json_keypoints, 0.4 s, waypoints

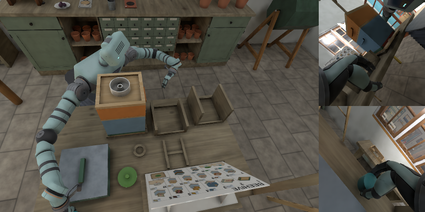R 601 -697 47, 0 0 -100, 78 -63 0, 40, tips 13 10 104, 20 63 105, 5 64 105. L 488 261 51, 8 -47 -88, -15 87 -47, 37, tips 12 -14 104, 20 -64 105, 5 -64 105. Base. Camera 861 -499 985, -26 51 -82, 82 56 8
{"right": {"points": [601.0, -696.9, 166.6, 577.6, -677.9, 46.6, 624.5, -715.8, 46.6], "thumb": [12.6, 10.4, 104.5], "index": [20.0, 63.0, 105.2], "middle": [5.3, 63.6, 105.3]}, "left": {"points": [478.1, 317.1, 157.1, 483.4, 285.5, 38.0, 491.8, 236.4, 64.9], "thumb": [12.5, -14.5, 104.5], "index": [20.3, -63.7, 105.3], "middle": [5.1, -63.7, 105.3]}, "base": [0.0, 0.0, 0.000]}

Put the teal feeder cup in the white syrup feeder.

{"right": {"points": [594.5, -685.7, 235.2, 576.7, -671.4, 115.3, 612.0, -699.9, 115.2], "thumb": [12.9, 20.7, 103.4], "index": [19.1, 56.7, 103.7], "middle": [5.3, 57.5, 103.6]}, "left": {"points": [478.0, 317.4, 157.1, 483.2, 285.8, 38.0, 491.6, 236.6, 64.9], "thumb": [12.6, -14.5, 104.5], "index": [20.2, -63.1, 105.2], "middle": [5.1, -63.7, 105.2]}}
